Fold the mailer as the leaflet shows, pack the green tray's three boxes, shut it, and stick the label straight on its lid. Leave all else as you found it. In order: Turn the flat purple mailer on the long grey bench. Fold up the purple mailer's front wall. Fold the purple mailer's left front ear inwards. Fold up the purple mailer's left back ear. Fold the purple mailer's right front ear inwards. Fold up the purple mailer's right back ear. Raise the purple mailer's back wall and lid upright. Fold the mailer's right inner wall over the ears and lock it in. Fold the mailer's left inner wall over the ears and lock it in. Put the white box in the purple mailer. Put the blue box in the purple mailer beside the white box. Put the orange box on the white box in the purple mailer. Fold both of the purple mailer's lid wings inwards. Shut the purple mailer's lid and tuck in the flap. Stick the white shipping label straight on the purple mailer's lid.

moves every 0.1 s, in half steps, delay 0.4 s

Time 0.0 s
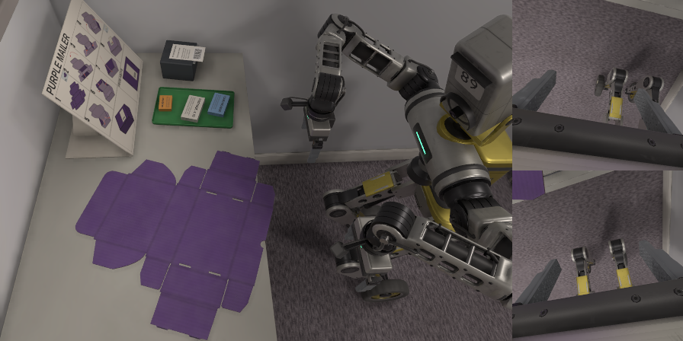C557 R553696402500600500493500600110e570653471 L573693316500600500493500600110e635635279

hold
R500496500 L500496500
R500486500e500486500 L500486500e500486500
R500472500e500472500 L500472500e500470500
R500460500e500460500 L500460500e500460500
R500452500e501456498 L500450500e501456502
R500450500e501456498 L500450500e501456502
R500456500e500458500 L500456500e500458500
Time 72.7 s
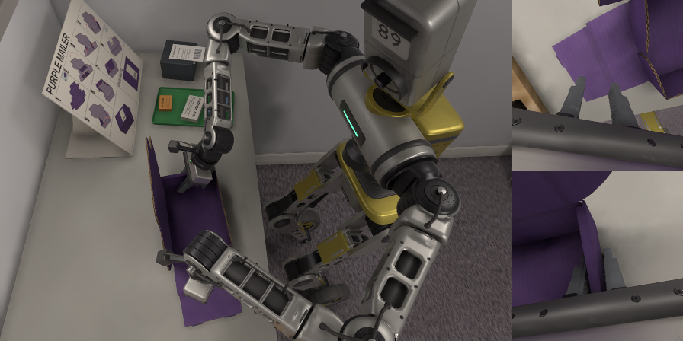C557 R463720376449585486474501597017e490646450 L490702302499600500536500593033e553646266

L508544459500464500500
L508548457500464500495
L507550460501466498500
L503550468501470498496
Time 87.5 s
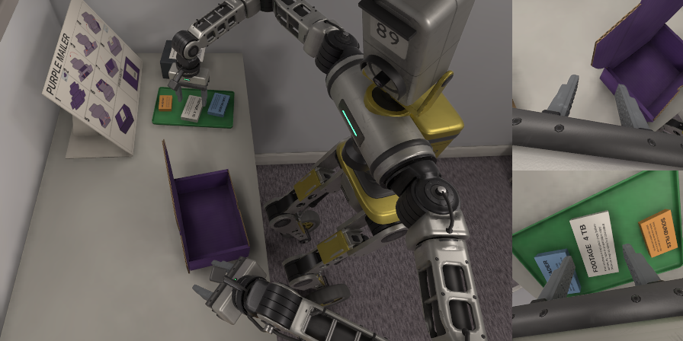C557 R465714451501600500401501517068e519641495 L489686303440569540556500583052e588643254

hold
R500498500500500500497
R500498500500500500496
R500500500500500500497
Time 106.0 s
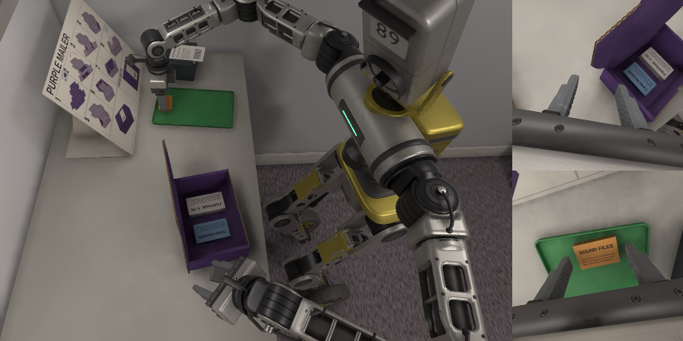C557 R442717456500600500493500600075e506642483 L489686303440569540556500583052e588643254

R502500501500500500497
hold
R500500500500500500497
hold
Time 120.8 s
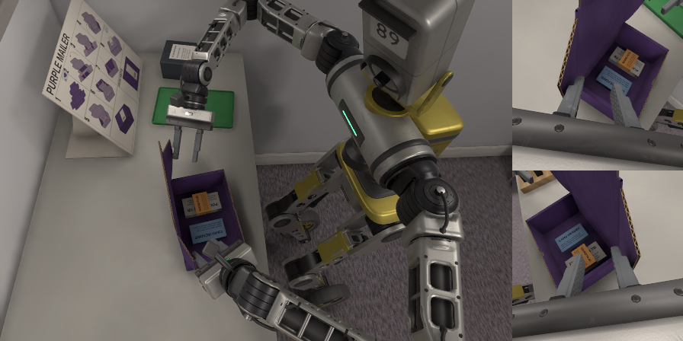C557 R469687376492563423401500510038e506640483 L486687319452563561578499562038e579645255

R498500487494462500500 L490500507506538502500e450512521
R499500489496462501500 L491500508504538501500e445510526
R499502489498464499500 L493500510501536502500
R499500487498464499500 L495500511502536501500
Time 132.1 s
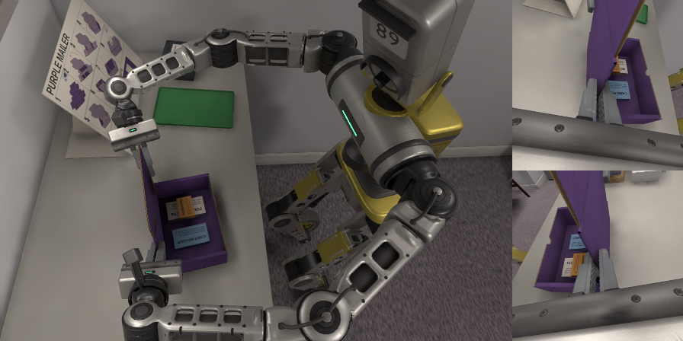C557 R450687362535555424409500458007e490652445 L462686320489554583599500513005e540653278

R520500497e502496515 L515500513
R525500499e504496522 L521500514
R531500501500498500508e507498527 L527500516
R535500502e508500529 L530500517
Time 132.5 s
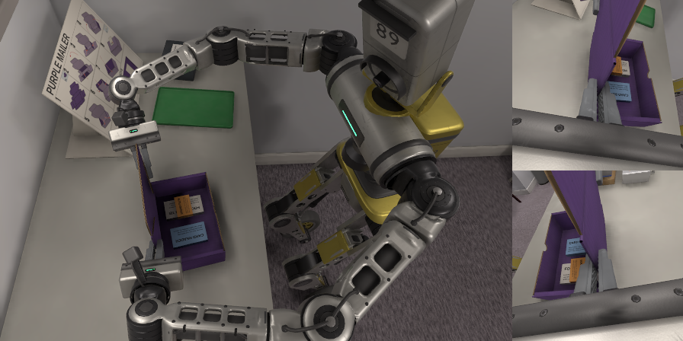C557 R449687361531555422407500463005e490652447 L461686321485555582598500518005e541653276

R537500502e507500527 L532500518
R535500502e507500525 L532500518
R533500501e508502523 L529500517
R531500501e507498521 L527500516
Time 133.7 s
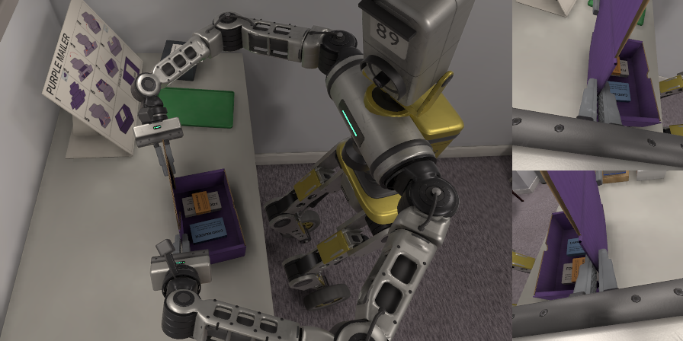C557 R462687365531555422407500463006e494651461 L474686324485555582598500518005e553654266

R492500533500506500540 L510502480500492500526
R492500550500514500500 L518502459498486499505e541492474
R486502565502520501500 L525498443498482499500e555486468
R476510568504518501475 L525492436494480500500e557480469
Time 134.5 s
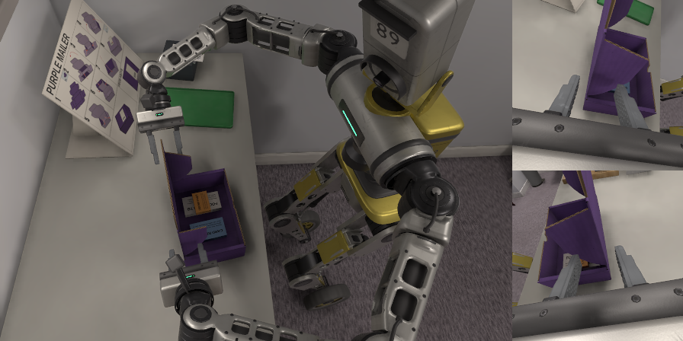C557 R459687377522556420404500473047e498651470 L478686316476555580596500529050e561652262

R501566446506478502500 L515444513465494506500
R517554442505482504500 L513444514465492506500
R524546445503488503500 L509448519465492506500
R523536448501494502500 L504452528467492507500
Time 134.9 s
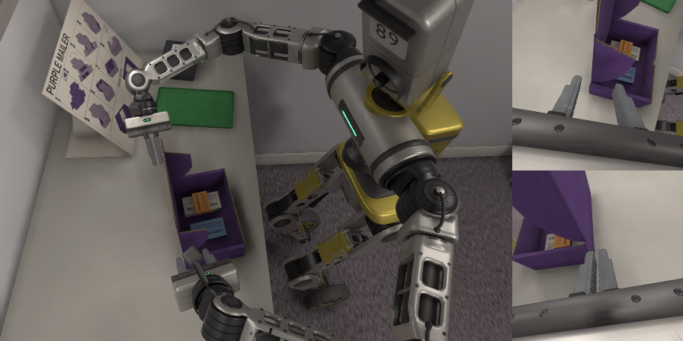C557 R451700379529559424407500464000e495656463 L482678311465568564592511538042e570645257

R521528456502498501500 L497458541467494507500
R518518466 L489464551465494506497
R510508480 L483468560464492508500
R504504493 L482470563466492509500e434438554
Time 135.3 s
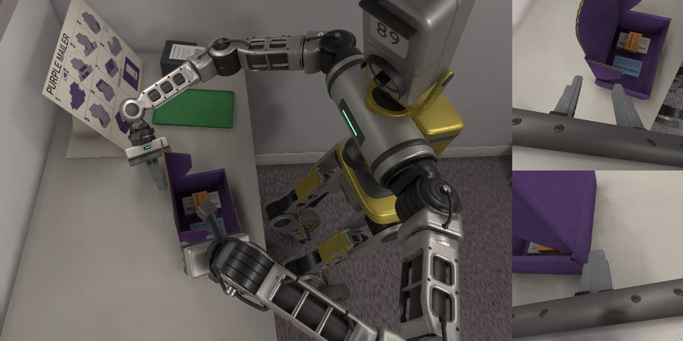C557 R454711367537561430412499453000e492661446 L484666315458580543589526538042e571636257

L481470565467492507500
L479468565467492507500
L479470567466492509500
L475472566467492507500
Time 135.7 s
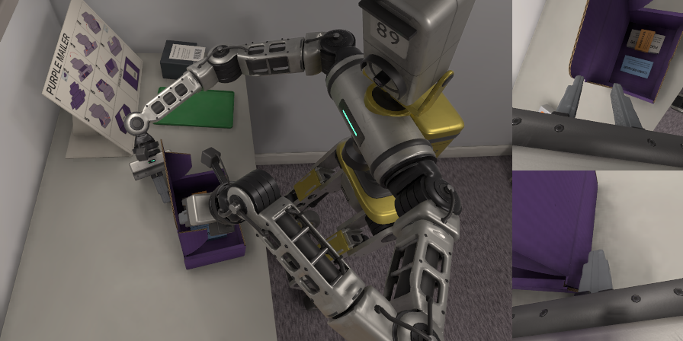C557 R457715361537562431412500453000e492663442 L482658326451585519585541534039e560626264

L460476567474494505500
L448482566484498504500
L449490554493500502500e464488573
L460496536
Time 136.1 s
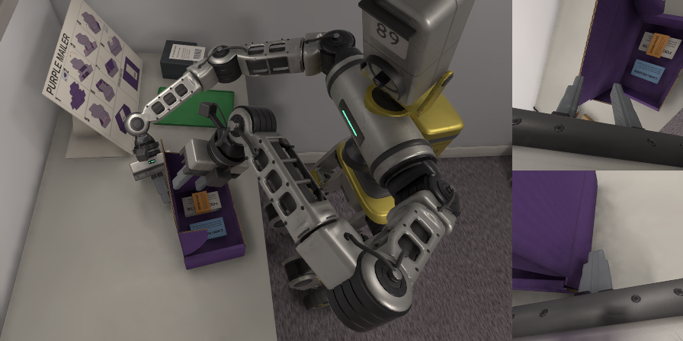C557 R457715360537562431412500453000e492663442 L477652340446584494580553527039e546613279

L478498519
R500500500
hold
hold
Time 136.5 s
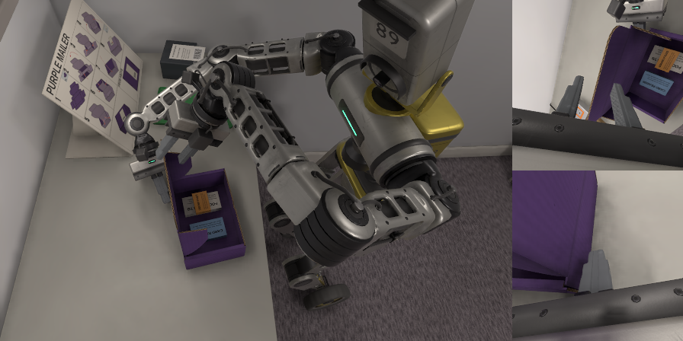C557 R457715361537562430412500453000e492663442 L467648353445582484579557523039e535607298

R503500503 L488516497
R507500504 L479532494500500500490
L485540496
L500538500499500504484
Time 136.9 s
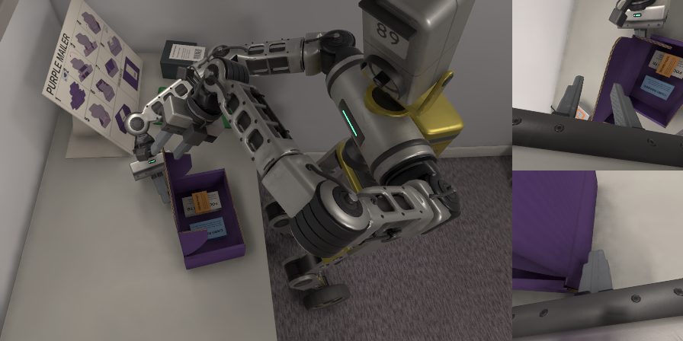C557 R457715361537562430412500453000e492663442 L465648354445582484579557523039e534607301

L517530505498500508500
L529522508497500510486
L535520510496500513500
L531516509494500521500e507488498
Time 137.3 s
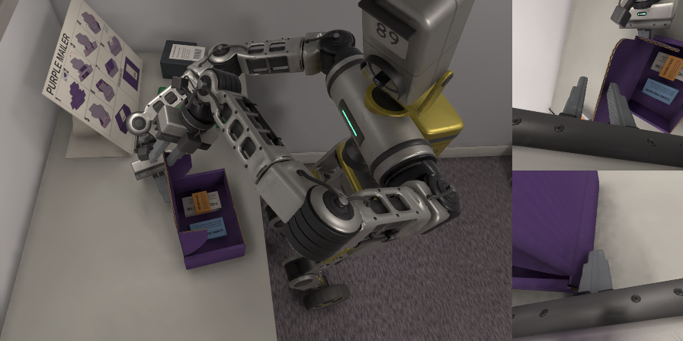C557 R458715361537562430412500453000e492663444 L463655353445582484578558523015e532610301

L527518508492498529500e505486506
L521522506491498533500
L517522505490500535500
L513522504491500533500
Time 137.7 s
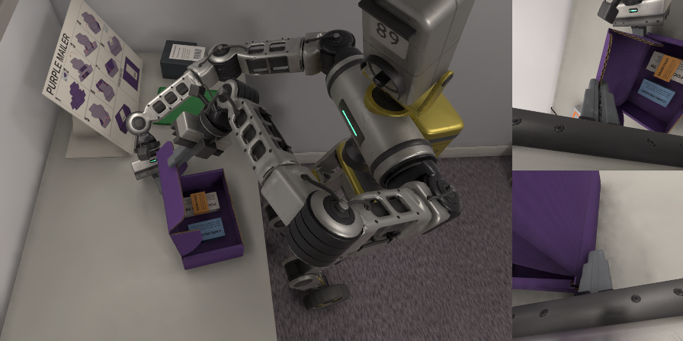C557 R458715361537562430412500453000e492663444 L469659355438576482573565521001e532611300

L512522503491500533500
L512522503491498533500
L512522503491498533500
L512520501489500530500
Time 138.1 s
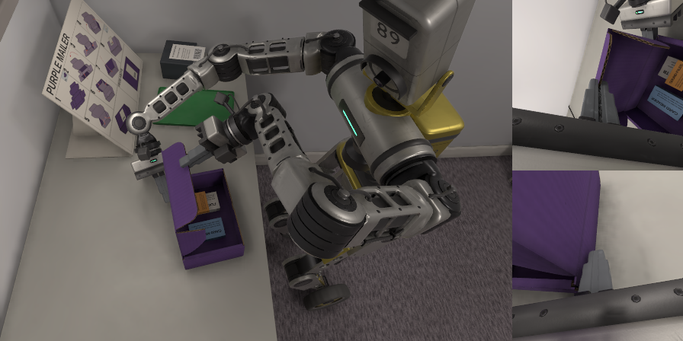C557 R458715361537562430412500453000e492663444 L473662356420556477553583516001e533608302

L512520501489500530500e481518551
L510520501491500533510
L513526504491498531507
L517530505493498525513
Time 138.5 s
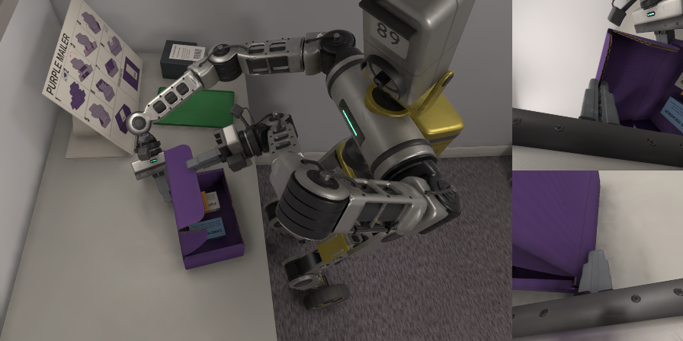C557 R458715361537562430412500453000e492663444 L476665357409530473529595509001e529611309

L525538507498500508500
L529544508502500492517
L533548509506500481500
L535550510505500476508e493522502
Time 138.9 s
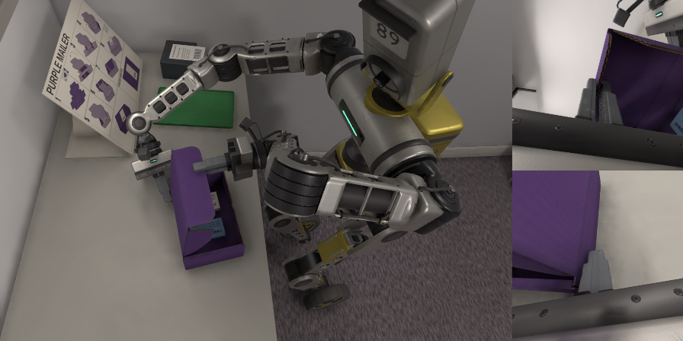C557 R458715361537562431412500453000e492663444 L479669358404506472506600502007e525616320

L535550510505500474500e495520503
L529542508506500479500
L515528504504500487500
L504512501
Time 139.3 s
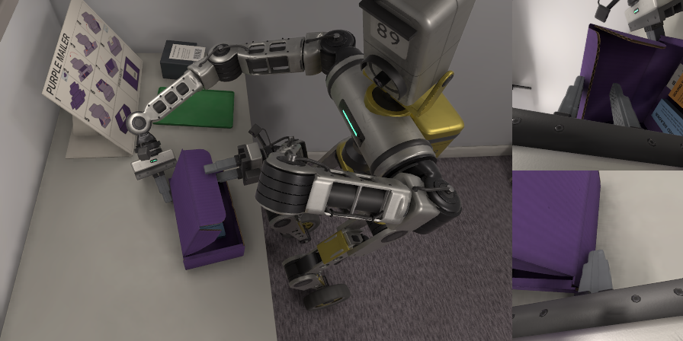C557 R458715361537562430412500453000e492663444 L486678360405512472511599504045e522623324

R500500500
L500500500501500496500
L502484501503500488500
L506466502504500478500e515452471
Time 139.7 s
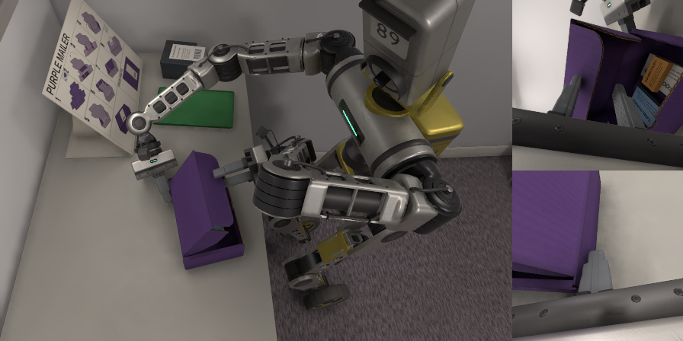C557 R458715361537562430412500453000e492663444 L491684362406523473522597507045e521627324

L508448502506500471500e530418469
L510438503509500467503e537416457
L508434502510500465500
L504436499510500465500
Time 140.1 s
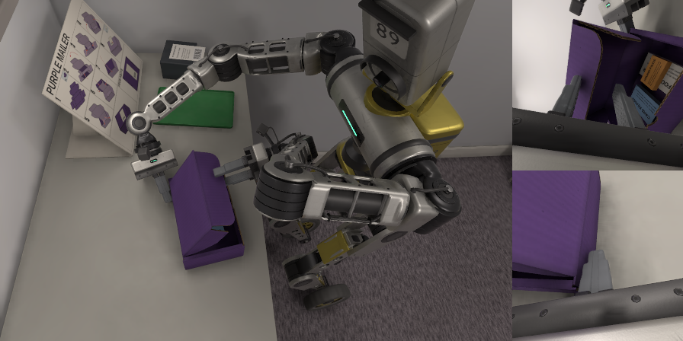C557 R458715361537562430412500453000e492663444 L491682362408528473527596508045e521625322

L496438499509500467500
L487442496509500467500
L462452489509500467500
L439464482509500467500
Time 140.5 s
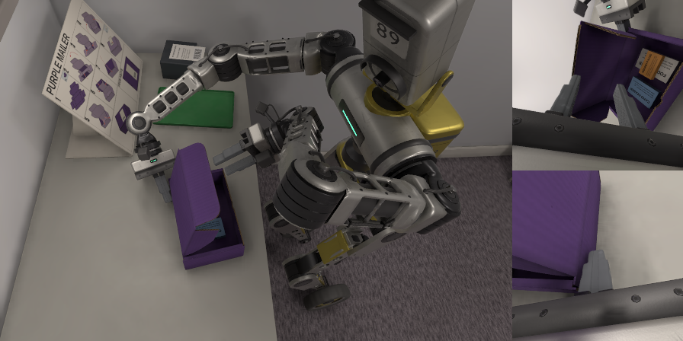C557 R458715361537562430412500453000e492663444 L493669362418551476549586514048e528610313

L423474478509500467500
L419478477509500469500
L429482479507500475500
L446488484506502481500
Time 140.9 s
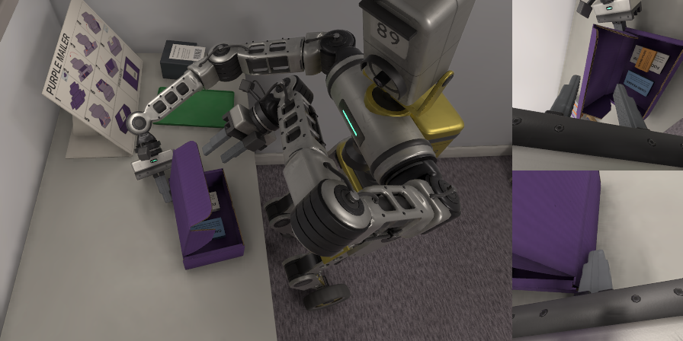C557 R458715361537562430412500453000e492663444 L488657361433571480568570520048e534607302

L471494492
L490498497501500498500
hold
hold
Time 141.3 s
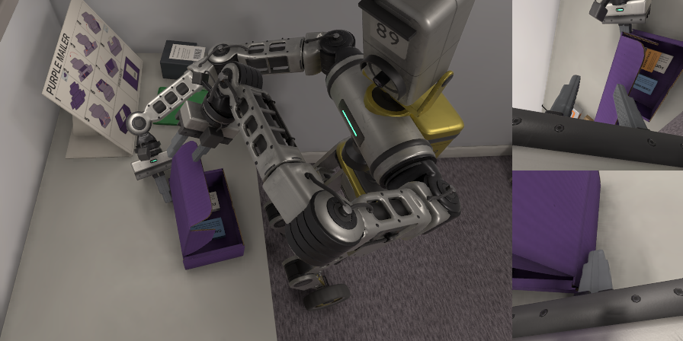C557 R458715361537562430412500453000e492663444 L472653356450585485582552524048e533610300

L498518499500500500500e500500500
L499534502501500498500
L513540504
L527538508501500496500
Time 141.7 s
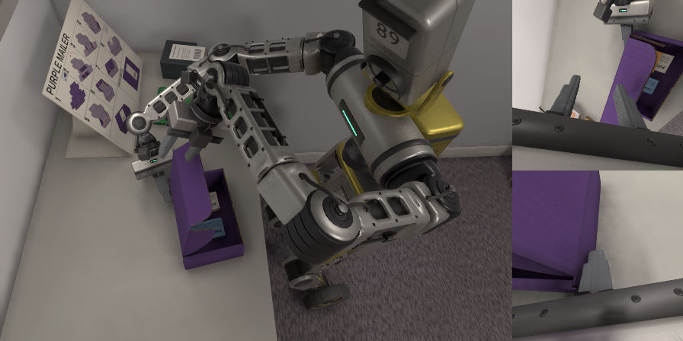C557 R458715361537562430412500453000e492663444 L470652355452587486583550524048e532612300

L537534511501500496500
L542530512501500496500
L540532512
L538536511501500496500
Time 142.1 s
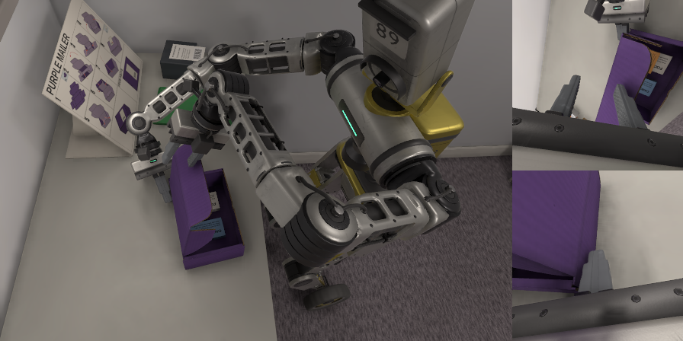C557 R458715361537562430412500453000e492663444 L471659356453587487584549524048e531613300

L535540510501500496503
L531540509501500496503
L527542508
L521542506501500496500
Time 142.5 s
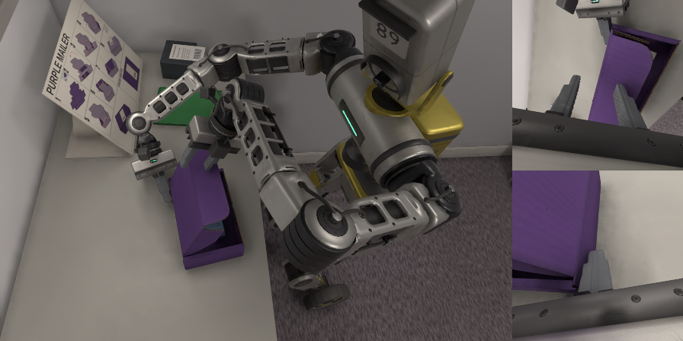C557 R458715361537562430412500453000e492663444 L480666359455588487585547525048e531615298

L517544505e495512503
Re498492499 L513544504501500496500
L508544502
L502546501
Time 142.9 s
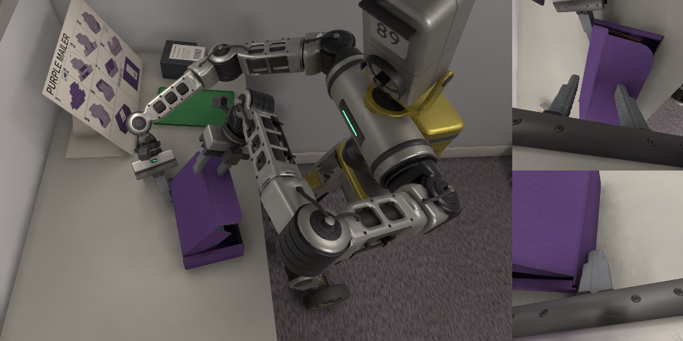C557 R458715361537562430412500453000e492663444 L487674360457589488586545525051e530618298

L498546499
L494544498
L490538497
L490534497
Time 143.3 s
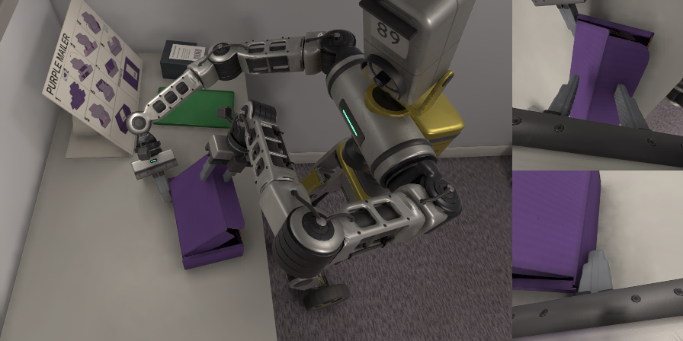C557 R458715361537562430412500453000e492662444 L489683361459591489587542526051e529621298

L492520498
L494508498500500500497
L494502498500500500508
hold
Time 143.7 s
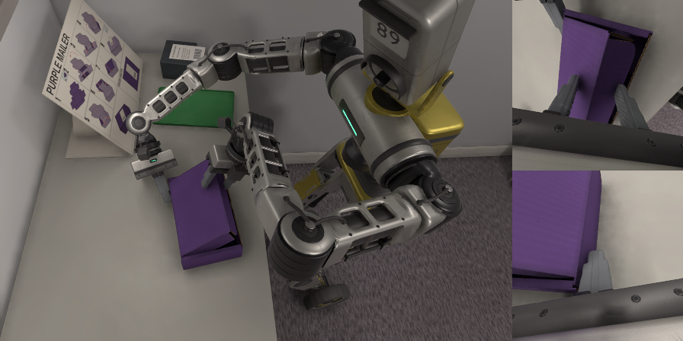C557 R458715361537562430412500453000e492662444 L489692361460591489587542525051e527626299

hold
hold
hold
hold
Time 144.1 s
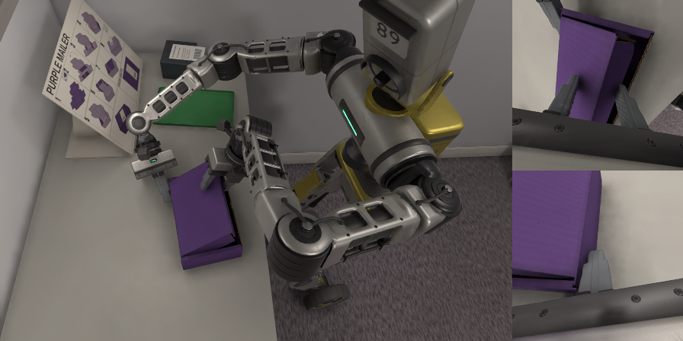C557 R458715361537562430412500453000e492662444 L489693361460591489587542525051e527627299

hold
L500514500
L506528502499500502506
L510534503501500498500
L512530503502498492514
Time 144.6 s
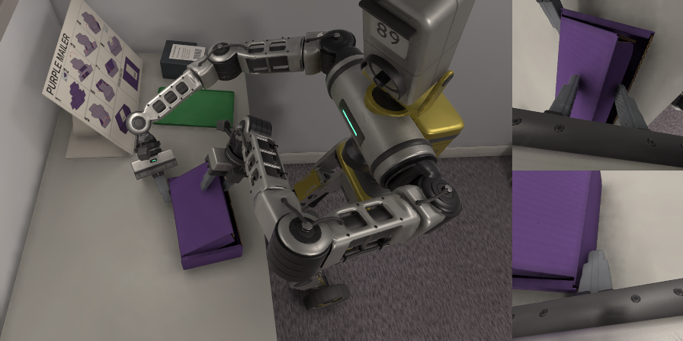C557 R458715361537562430412500453000e492662444 L489693361460591489587542525049e527627299

L515526504505498483500
L517522505507500477510
L519524506508500471500
L517522505509500469503
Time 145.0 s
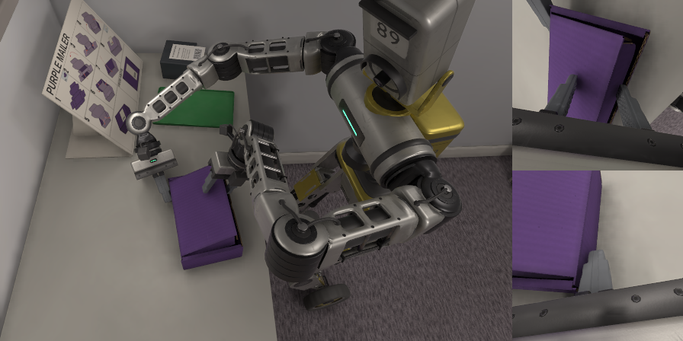C557 R458715361537562430412500453000e492662444 L491699362461591489588541525069e526630299

L513522504508500471500
L508520502507500475500
L504512501504500485500
hold
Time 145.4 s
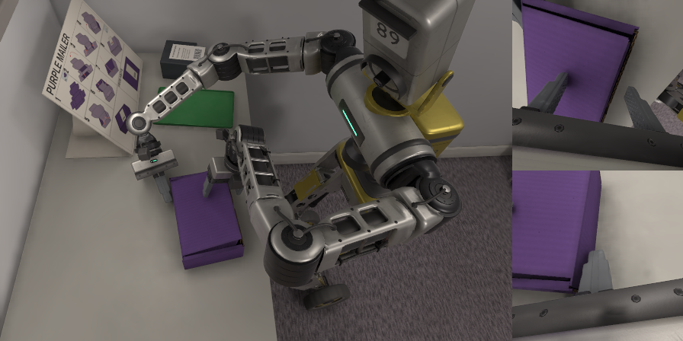C557 R458715361537562431412500453000e492662444 L494703363477597493593524527083e526634299

hold
R493482510 L500482500e503482497
R485462523 L499462496501500498487
R480444534 L493448473502500499500
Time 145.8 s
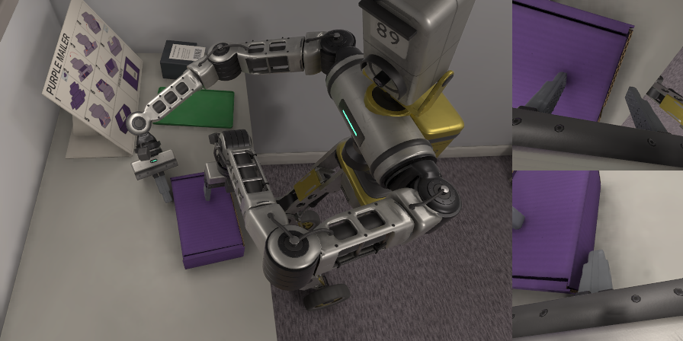C557 R458715361537562430412500453000e492662444 L496706363491600497596509528083e525638298

R480438540 L486450446504500499481
R482438549503502505500 L481462422509500498500
R488442563506506508510e509458563 L477478408509502496480
R498454580509512513507e522456590 L476486402509502496500
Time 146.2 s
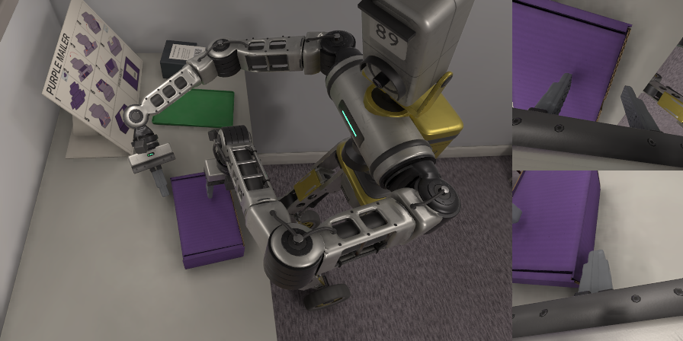C557 R456709364537562430412500453000e491661446 L496701363492600498596508528070e526635298

R509466592511516518505e538462607 L476488402509500496481
R517476599515518521500e551462611 L474488403509500498500
R521480600515520521503 L475486405509500498488
R523482602515520521500 L480488417509500498500
